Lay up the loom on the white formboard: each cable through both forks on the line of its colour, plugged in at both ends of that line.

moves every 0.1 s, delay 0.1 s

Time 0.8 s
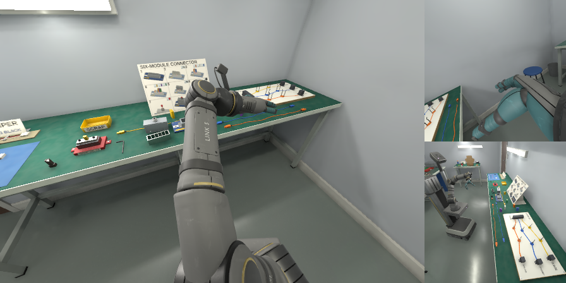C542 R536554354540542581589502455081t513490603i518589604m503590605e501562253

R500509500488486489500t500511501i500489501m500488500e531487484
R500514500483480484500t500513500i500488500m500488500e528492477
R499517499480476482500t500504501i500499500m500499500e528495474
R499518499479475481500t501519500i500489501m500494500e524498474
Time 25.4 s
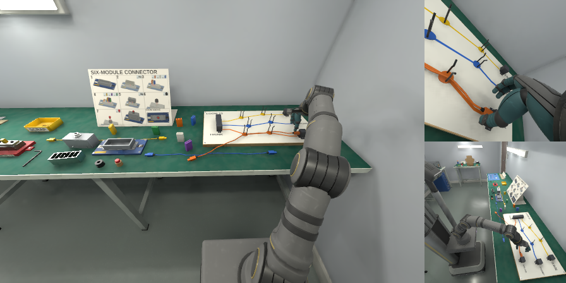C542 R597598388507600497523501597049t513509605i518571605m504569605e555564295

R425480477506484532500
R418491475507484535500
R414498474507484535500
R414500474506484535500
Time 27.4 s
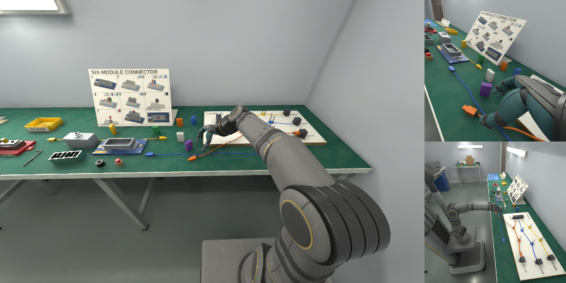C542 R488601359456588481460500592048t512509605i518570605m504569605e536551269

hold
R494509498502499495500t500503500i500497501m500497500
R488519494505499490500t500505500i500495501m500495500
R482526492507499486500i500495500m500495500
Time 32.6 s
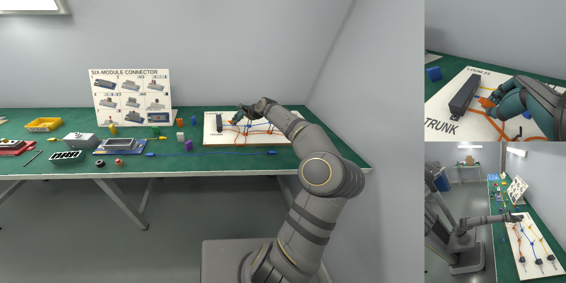C542 R527603402445583510518500598010t509526605i520547606m503551606e560564293

R495503502496500491500i496489495
R492505504493500485500t506515495i495493497m501494497
R491506505492500481500t507515495
R491507505491500479500i497490496
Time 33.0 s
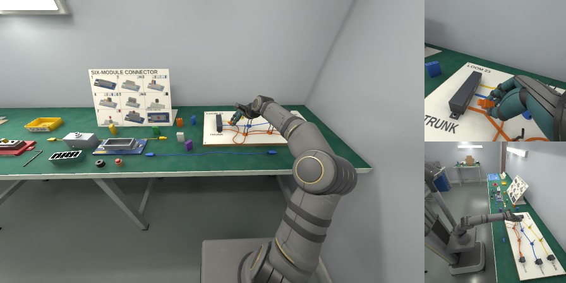C542 R526604403452587507518502598009t508527604i520547606m503551606e558564295

R491507505491500479500
R490508504493501481500
R488509503496501485500
R487508501500501490500
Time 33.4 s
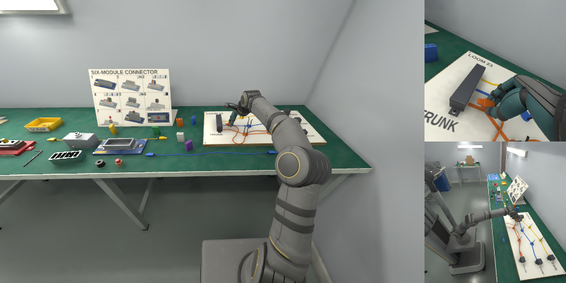C542 R524607404471596499519507598010t509527604i519547606m503551606e550566301

R488506499503501494500
R490503499505501497500
R492501498
R494501498505501500500
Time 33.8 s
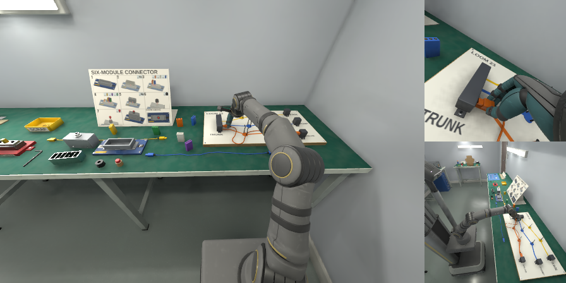C542 R521609404478597501521504598010t509527604i519547606m503551606e546566301

R494502496505500500500t506516495i498488495
R494502495504500498500t507518495i497487495m500492497
R493501496503498494500t508519493i497486494m500491496
R492499498498497491500t509520493i497485493
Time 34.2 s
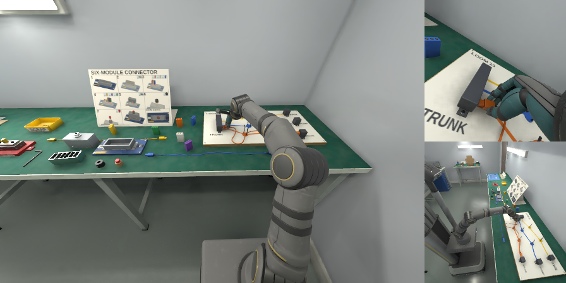C542 R520610403479598506522499598009t507528604i518548606m502552606e546564299

R491498501492497489500i498483493
R490497502492498489500
R490496500500500490500i502482492m502492497
R491497498510501493500
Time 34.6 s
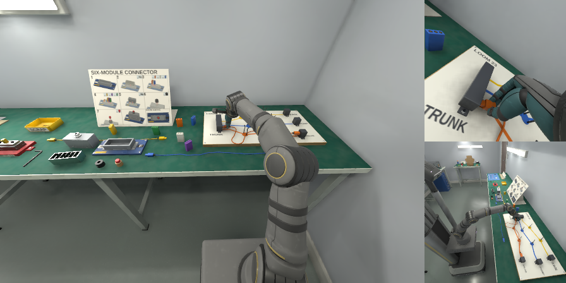C542 R519609403488599501520501598010t506527604i514548606m501552606e543565301

R492498495516502495500
hold
R492499497503501500500
R492500499495500501500
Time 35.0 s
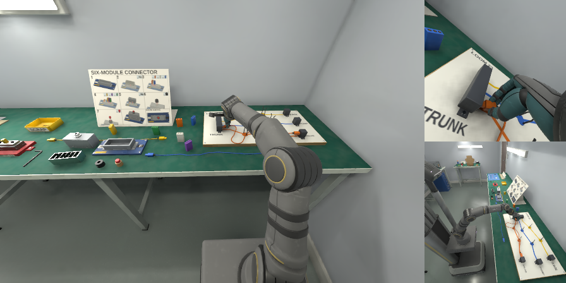C542 R519609403496599513521488597010t505528604i514548606m501552606e540562297

hold
hold
hold
hold
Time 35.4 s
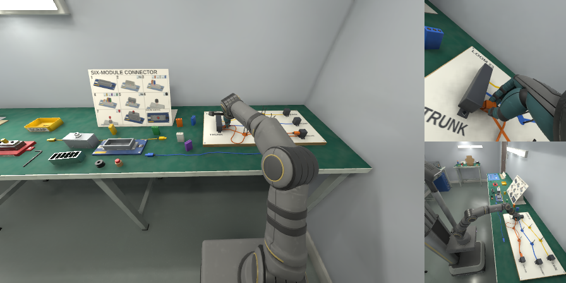C542 R518609403496600508522493597010t505528604i514548606m501553606e540563298

hold
R499499499t513519493i502482492
R506500500
R511499500500498505500
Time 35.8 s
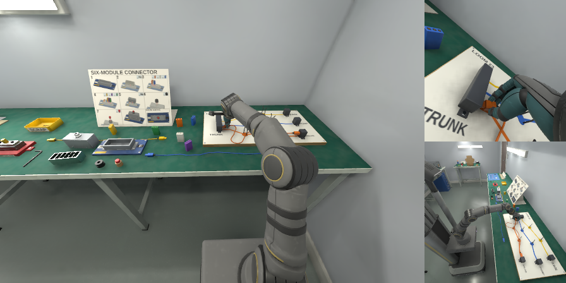C542 R519609404496600508522493597009t505528603i518548606m501553606e540563299

R514498500500496509500t512519494i498485494m502489496
R515497500500494515500i497487494m501491496
R515496500499492519500t508515496i497490496m501495498
R513495500499491522500t505515495
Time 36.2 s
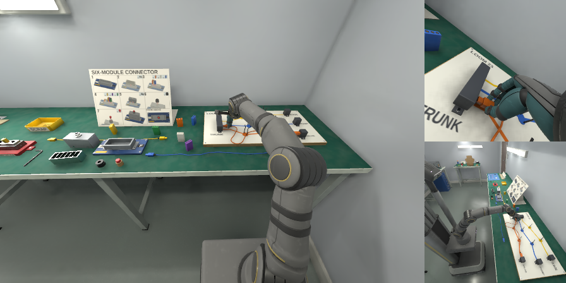C542 R522608404487599507518495598010t512526605i519548606m502549605e544563298

R511495500499490523500t503515495i498487495
R510495501500490523500e535513503
R510495501500490523500
R510495501500490523500t502517494i498486494
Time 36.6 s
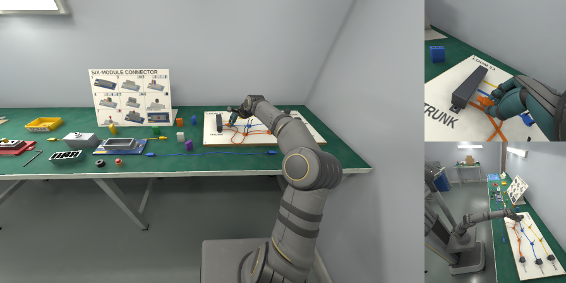C542 R525607404464593504509499600010t512526605i519549606m503549605e553564298

R510494500500490522500t502515495i498487495
R507496500500492516500
R505497500500495510500
hold
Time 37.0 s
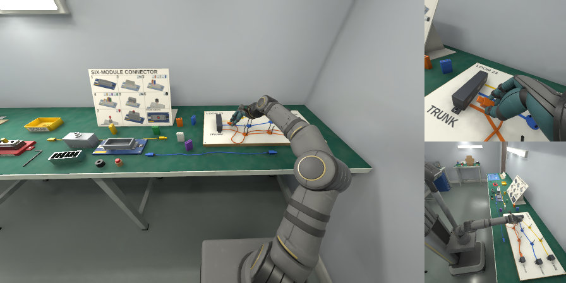C542 R526605403446584499499500600010t511526605i519548606m503549605e562570299

hold
hold
hold
R495486497500500498500t502515496
R489474493501499495500
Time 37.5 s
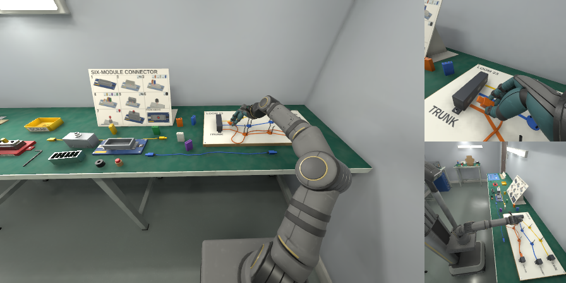C542 R527605403444583499498500600010t511526605i519548606m503549605e564571300

R475472484501497488500
R463479476502495482500
R454489470502494477500
R449495467502493475500
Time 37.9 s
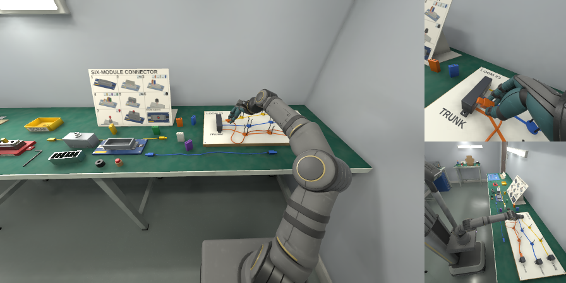C542 R523599401449586499497500600010t510526605i519548606m503550606e559567297

R450501468502494475500
R454507470502494477500
R465517477502496482500
R477525484501497488500t503515495
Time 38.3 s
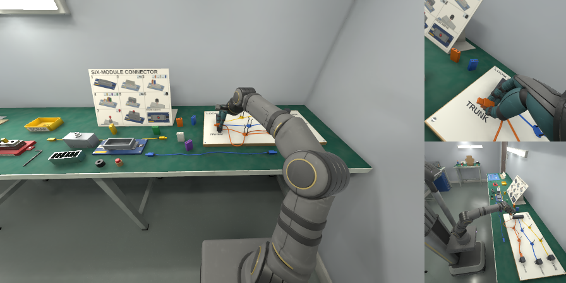C542 R507599391475597498489500599010t510526605i519547606m503550606e548559291

R488532491
R495533496
R498526498
hold
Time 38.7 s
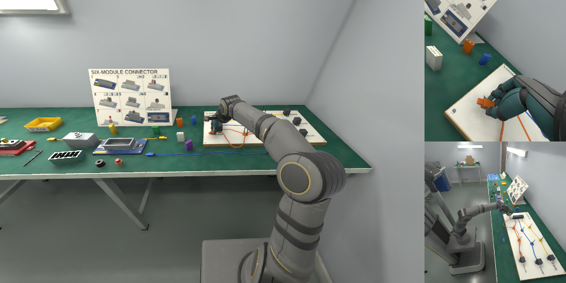C542 R502607387485599498487500599010t509526605i519547606m503550606e545558289

hold
hold
hold
hold
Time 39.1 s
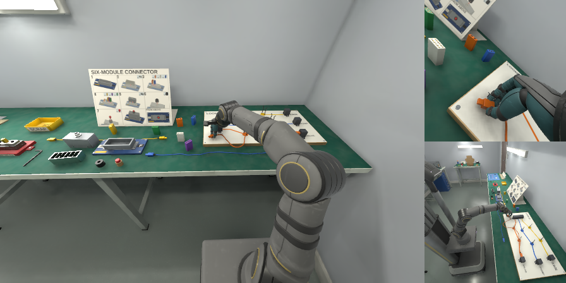C542 R502611387485599498487500599010t509526605i519547606m503550606e545558290

R501499501t503511497i499492497m500497498
R501498501t501504499i500497499m500499499
R501496501t500499500i500501500m500501500
R501494500t500499500i500501500m500501500
R501484500500500501500t500498500i499502500m500502500
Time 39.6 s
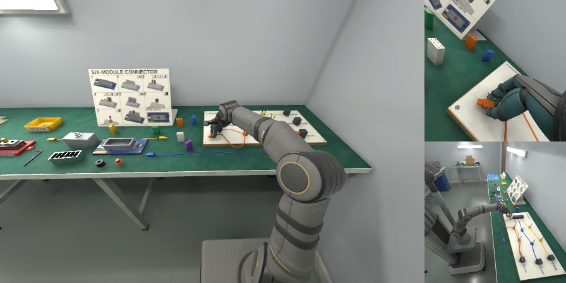C542 R502611387485599498487500599012t508525605i519548606m502551605e545558290

R504474501500500503500t500498500i500502500m500503500
R512469502498500511500t501495500i500507500m500506500e514501498
R521470503497500519500t503491500i500512499m501510500e524503498
R530474504496500526500t503487500i499516500m501513500
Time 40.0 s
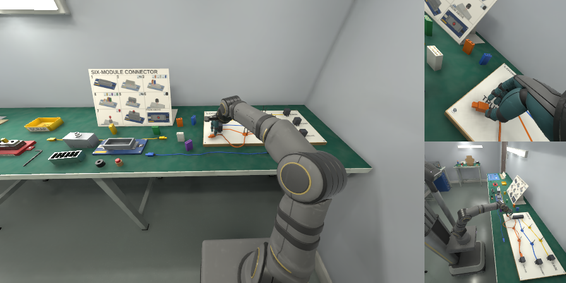C542 R502605387482598498487500599018t508522605i519552606m502555606e545558289

R532478505496500529500t503489500i499514500m501512500
R525485504497500523500
R516491502
hold
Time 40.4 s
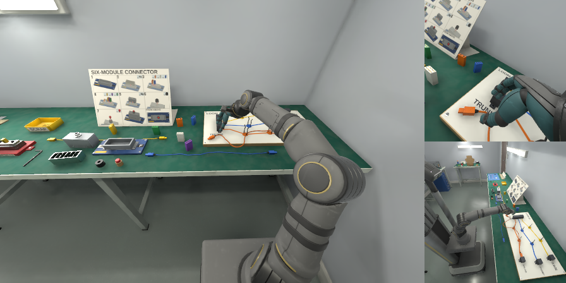C542 R509598388460592494487500599044t512511605i518567606m503568606e555560289

hold
hold
hold
R492509499502492495500t500504500i500498500m500497500
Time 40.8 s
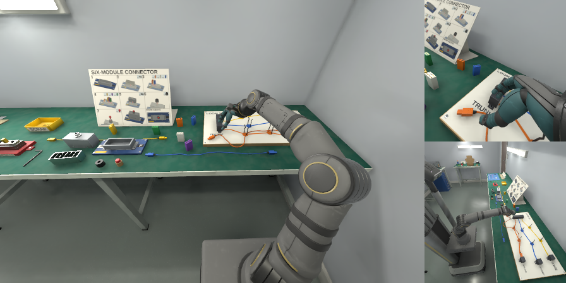C542 R511597388453588494487500599048t512509605i518569606m503570606e557560289

R484518496504484489500t500506500i500493500m500495500
R477526495505478485500i500491500m500495500
R475528494505476483500t500505500i500494500m500494500
R477526494505476483500t500504500i500496500m500494500
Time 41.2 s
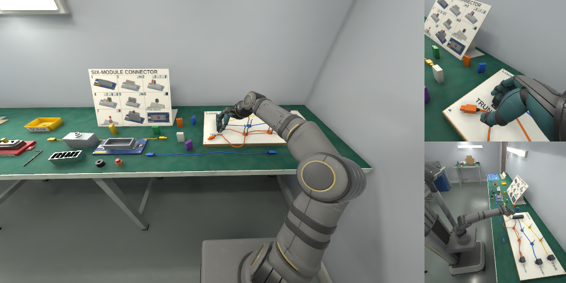C542 R508601387460591491476499597039t512513605i518563606m503565606e556561291

R479524495505477483500t500504500
R483521495505479485500t500503499i500497499m500499499
R486518496504481486500t501510498i499493498m500497499
R490514497503486490500t500501500i500501500m500499500
